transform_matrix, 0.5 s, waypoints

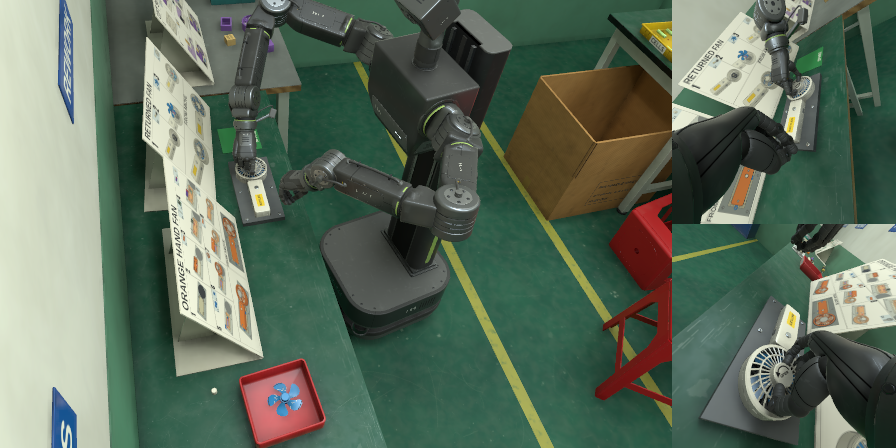R 504 -102 35, 0 -1 -100, 37 93 -1, 15, tips 13 20 91, 17 57 92, 5 38 53, -8 36 47, -18 35 42. L 462 120 124, 0 0 -100, -50 87 0, 0, tips 12 -40 100, 21 -39 103, 3 -42 105, -10 -42 102, -24 -44 92. Base. Camera 872 951 1169, -35 -53 -77, -89 44 9
right matrix: -0.930 0.367 0.003 0.504 0.367 0.930 -0.012 -0.102 -0.007 -0.010 -1.000 0.035; gripper: 0.015; thumb: 0.013 0.020 0.091; index: 0.017 0.057 0.092; middle: 0.005 0.038 0.053; ring: -0.008 0.036 0.047; little: -0.018 0.035 0.042
left matrix: -0.868 -0.497 -0.003 0.462 -0.497 0.868 0.002 0.120 0.001 0.003 -1.000 0.124; gripper: 0.000; thumb: 0.012 -0.040 0.100; index: 0.021 -0.039 0.103; middle: 0.003 -0.042 0.105; ring: -0.010 -0.042 0.102; little: -0.024 -0.044 0.092
base: 0.000 0.000 0.000

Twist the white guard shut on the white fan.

right matrix: -0.522 0.853 -0.012 0.501 0.853 0.522 -0.006 -0.100 0.001 -0.013 -1.000 0.032; gripper: 0.000; thumb: 0.014 0.033 0.086; index: 0.018 0.042 0.085; middle: 0.005 0.037 0.053; ring: -0.009 0.035 0.047
left matrix: -0.867 -0.498 -0.002 0.463 -0.498 0.867 0.001 0.120 0.002 0.002 -1.000 0.123; thumb: 0.007 -0.034 0.102; index: 0.021 -0.040 0.103; middle: 0.003 -0.041 0.105; ring: -0.010 -0.043 0.102; little: -0.023 -0.044 0.092
base: 0.000 -0.001 -0.001
